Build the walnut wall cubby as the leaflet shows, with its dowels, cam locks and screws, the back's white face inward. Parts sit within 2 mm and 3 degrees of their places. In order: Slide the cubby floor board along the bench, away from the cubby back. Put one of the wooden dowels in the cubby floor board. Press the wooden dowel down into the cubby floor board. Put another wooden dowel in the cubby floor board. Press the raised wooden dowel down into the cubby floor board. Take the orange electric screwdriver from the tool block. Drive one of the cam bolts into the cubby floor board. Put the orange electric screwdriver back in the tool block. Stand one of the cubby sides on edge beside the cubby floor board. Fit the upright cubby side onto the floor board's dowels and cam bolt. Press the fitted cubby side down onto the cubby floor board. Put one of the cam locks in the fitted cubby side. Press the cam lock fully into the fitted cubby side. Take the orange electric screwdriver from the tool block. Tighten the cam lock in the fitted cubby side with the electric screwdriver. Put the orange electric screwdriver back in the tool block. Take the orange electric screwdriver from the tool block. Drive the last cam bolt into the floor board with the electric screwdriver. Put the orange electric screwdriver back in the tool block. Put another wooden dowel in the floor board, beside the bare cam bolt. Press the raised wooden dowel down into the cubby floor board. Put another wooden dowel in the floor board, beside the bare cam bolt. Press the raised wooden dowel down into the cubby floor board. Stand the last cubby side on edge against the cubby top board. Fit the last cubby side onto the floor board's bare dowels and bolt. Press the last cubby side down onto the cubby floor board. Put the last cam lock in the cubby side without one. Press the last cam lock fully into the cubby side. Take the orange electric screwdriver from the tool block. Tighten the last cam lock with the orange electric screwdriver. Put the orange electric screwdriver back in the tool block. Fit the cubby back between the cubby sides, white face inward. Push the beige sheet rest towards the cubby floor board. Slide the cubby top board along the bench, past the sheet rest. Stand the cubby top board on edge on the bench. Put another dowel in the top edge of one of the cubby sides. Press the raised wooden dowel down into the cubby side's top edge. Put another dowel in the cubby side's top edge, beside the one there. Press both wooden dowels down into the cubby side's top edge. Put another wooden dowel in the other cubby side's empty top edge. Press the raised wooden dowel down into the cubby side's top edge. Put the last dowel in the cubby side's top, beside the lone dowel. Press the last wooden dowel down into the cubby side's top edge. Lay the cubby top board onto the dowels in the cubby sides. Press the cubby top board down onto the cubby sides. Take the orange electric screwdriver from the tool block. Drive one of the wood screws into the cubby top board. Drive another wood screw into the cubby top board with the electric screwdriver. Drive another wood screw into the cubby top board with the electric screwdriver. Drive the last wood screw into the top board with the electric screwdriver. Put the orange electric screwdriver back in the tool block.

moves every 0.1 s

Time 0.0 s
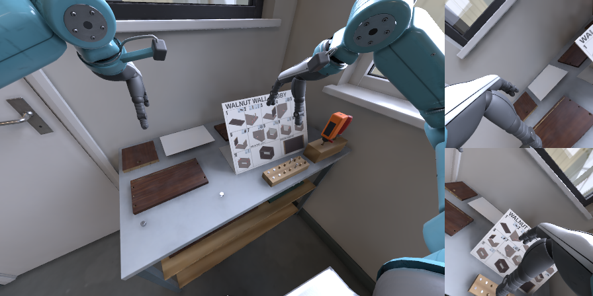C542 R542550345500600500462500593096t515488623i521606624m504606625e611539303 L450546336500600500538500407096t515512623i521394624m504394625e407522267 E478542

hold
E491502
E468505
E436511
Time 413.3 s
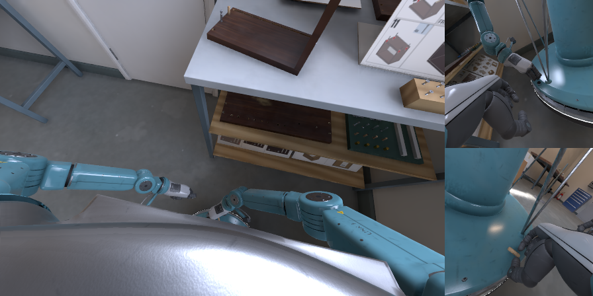C569 R495701240503599485405498468008t518530606i518564608m507544574e562601246 L458680259502598480400500493013t518473607i518434607m507457574e387579266 E512569

Ri500495500
Ri501495500
Ri501495500
Rt500501500i501495500
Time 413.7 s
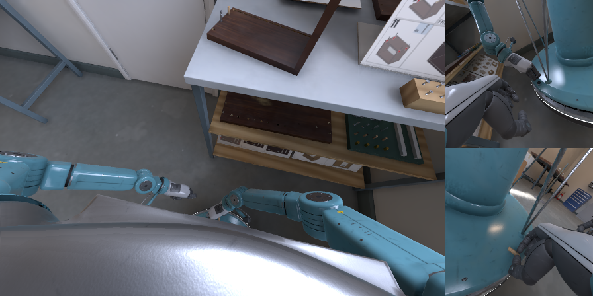C569 R495701240503599485405498468000t518535606i519557608m507544574e562601246 L458680259502598480400500494013t518473607i518434607m507457574e387579266 E512569

Rt500502500i500495500
Rt500503500i500495500
Rt500499500i500499500
Rt500501498i500498498m500500499
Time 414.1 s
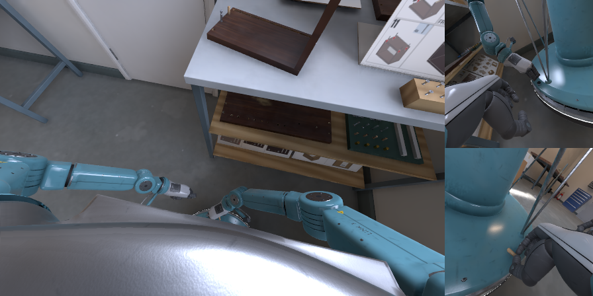C569 R495701240503599485405498468000t518536607i519553609m507544574e562601246 L458680259502598480400500493013t518473607i518434607m507457574e387579266 E512569

Rt500502498i500497498m500500497
Rt500504498
Rm500500497
Ri501497498m500500497
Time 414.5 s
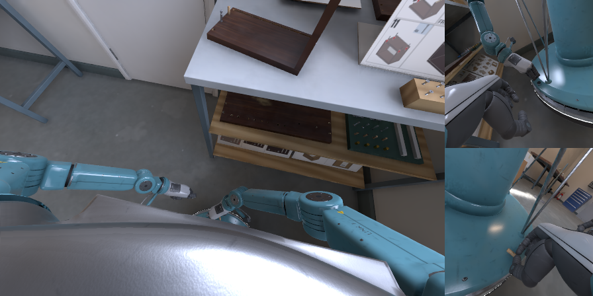C569 R495701240503599485405498468000t518535606i519553608m507544571e562601246 L458680259502598480400500494013t518473607i518434607m507457574e387579266 E512569

Rm500500497
Rm500500497
hold
hold
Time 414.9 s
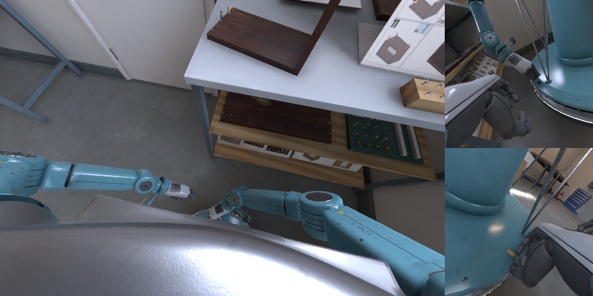C569 R495701240503599485405498468000t517535606i519553608m507544568e562601246 L458680259502598480400500494013t518473607i518434607m507457574e387579266 E512569

hold
hold
hold
R500496500
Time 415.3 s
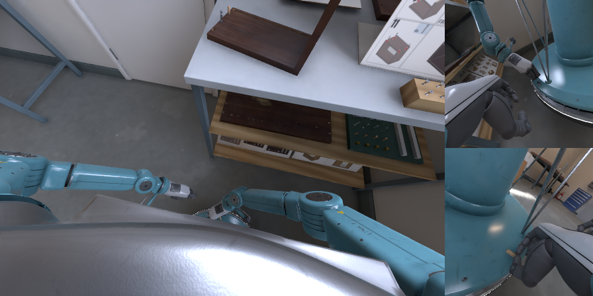C569 R495701240503599485405498468000t517535606i519553608m507544567e562601246 L458680259502598480400500493013t518473607i518434607m507457574e387579266 E512569

R499491500
R498489500e506495511
R495490499
R485493500
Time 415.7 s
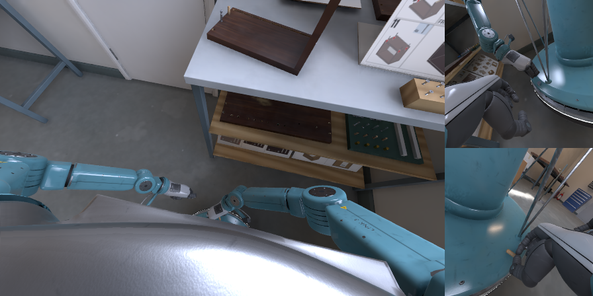C569 R494697240503599485405498468000t517535606i519553608m507544567e564599250 L458680259502598480400500494013t518473607i518434607m507457574e387579266 E512569

R475497500
R471499500
R474501499
R483502500
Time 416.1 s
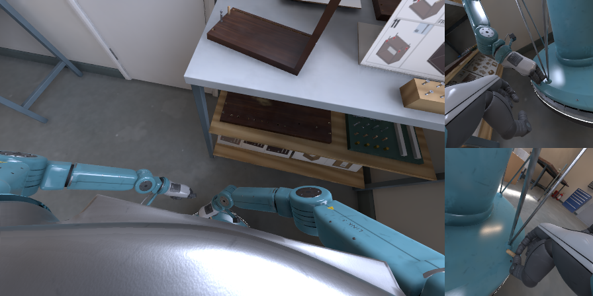C569 R484696239503599485405498468000t517535606i519553608m507544567e555600249 L458680259502598480400500494013t518473607i518434607m507457574e387579266 E512569

R493504500e490504491
R499505500e495504490
R500505500e496504491
R500504500e496503494
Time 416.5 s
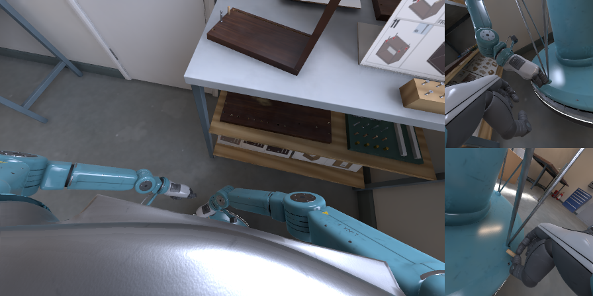C569 R482698240503599485405498468000t517535606i519553608m507544567e551601245 L458680259502598480400500493013t518473607i518434607m507457574e387579266 E512569

R500504500e497502494
R501504500
hold
hold
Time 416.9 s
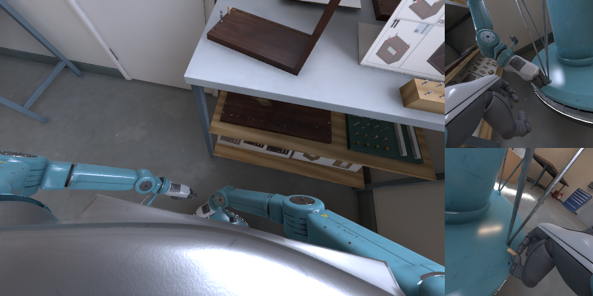C569 R482699240503599485405498468000t517536606i519553608m507544567e551602244 L458680259502598480400500493013t518473607i518434607m507457574e387579266 E512569

hold
hold
hold
hold
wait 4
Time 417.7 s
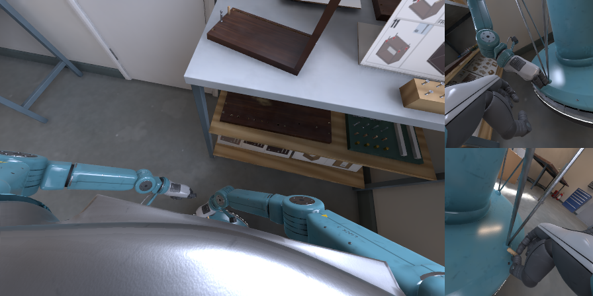C569 R482699240503599485405498468000t517536606i519553608m507544567e551602244 L458680259502598480400500494013t518473607i518434607m507457574e387579266 E512569

R501498499t501504499m500500498
R501495499
R501492500i500496498m500501498e510501500
R503491501t501504498e511501499
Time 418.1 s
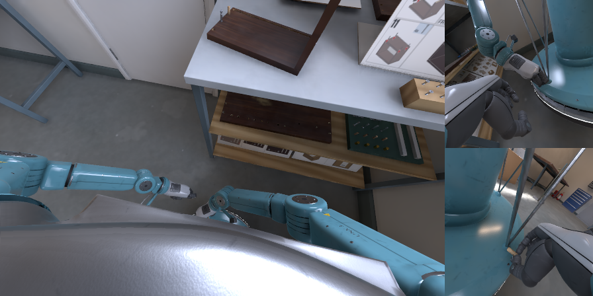C569 R482697239503599485405498468000t518536606i519553608m507544565e553602244 L458680259502598480400500494013t518473607i518434607m507457574e387579266 E512569

R505492502e512500501
R506493503
R507494502
R506495501
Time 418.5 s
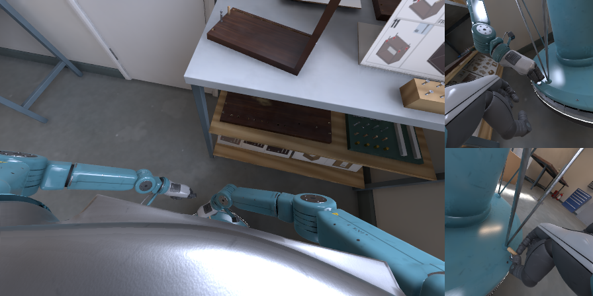C569 R484694240503599485405498468000t518536606i519553608m507545565e558602245 L458680259502598480400500494013t518473607i518434607m507457574e387579266 E512569

R504497501
hold
hold
hold
hold
